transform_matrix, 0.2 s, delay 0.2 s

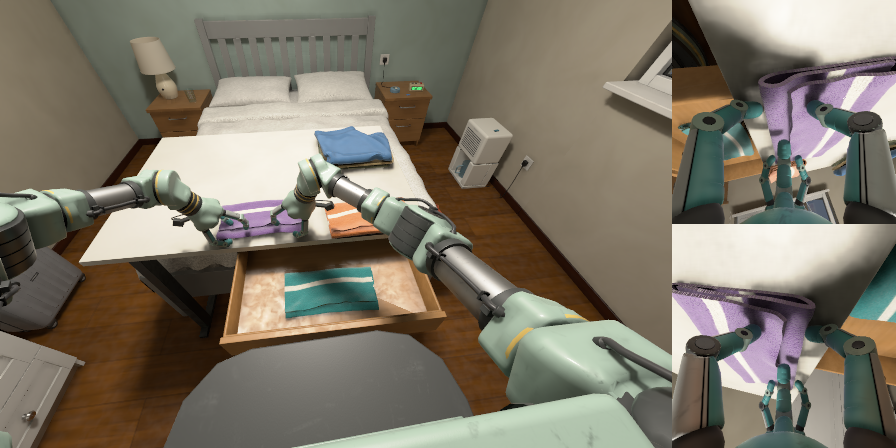R 639 59 856, 19 37 -91, -89 46 0, 58, tips 0 -38 147, 30 18 146, -33 19 147. L 635 228 856, 19 -38 -91, 88 47 -1, 58, tips 0 38 146, 31 -18 146, -33 -19 147. Base. Head -8 48. Camera 104 -10 1434, 66 -9 -74, -14 -99 0
right matrix: -0.419 -0.888 0.192 0.639 -0.805 0.461 0.375 0.059 -0.421 0.002 -0.907 0.856; gripper: 0.058; thumb: 0.000 -0.038 0.147; index: 0.030 0.018 0.146; middle: -0.033 0.019 0.147
left matrix: -0.427 0.883 0.194 0.635 0.798 0.469 -0.378 0.228 -0.425 -0.007 -0.905 0.856; gripper: 0.058; thumb: 0.000 0.038 0.146; index: 0.031 -0.018 0.146; middle: -0.033 -0.019 0.147
base: 0.000 0.000 0.000
head: -0.141 0.836

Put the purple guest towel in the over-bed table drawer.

right matrix: -0.419 -0.887 0.194 0.642 -0.804 0.461 0.374 0.058 -0.422 0.001 -0.907 0.853; gripper: 0.047; thumb: 0.000 -0.031 0.147; index: 0.026 0.015 0.147; middle: -0.027 0.016 0.147
left matrix: -0.427 0.884 0.194 0.639 0.798 0.468 -0.378 0.229 -0.425 -0.007 -0.905 0.853; gripper: 0.047; thumb: 0.000 0.031 0.147; index: 0.027 -0.015 0.147; middle: -0.026 -0.015 0.147
head: -0.142 0.836
